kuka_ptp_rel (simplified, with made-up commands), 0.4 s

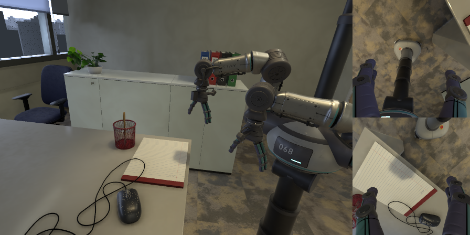R joints 162 -19 -45 104 -153 77 41, 265 -282 191, 0 0 -100, 0 100 0, 83, tips 0 -50 96, 8 49 97, -8 49 97. L joints 125 0 80 68 126 95 -23, 324 -35 171, 0 0 -100, 0 -100 0, 83, tips 0 50 96, 8 -49 97, -8 -49 97. Torso joints 443. Camera 776 201 469, -59 -71 -38, -78 62 6

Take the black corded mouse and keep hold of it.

R: PTP_REL {A1 0.39, A2 0.17, A3 -0.09, A4 -1.03, A5 -0.50, A6 1.11, A7 0.42}
L: PTP_REL {A1 0.58, A2 -0.25, A3 0.03, A4 -0.85, A5 0.51, A6 0.63, A7 -0.41}
SET_torso({t1 -34.4})
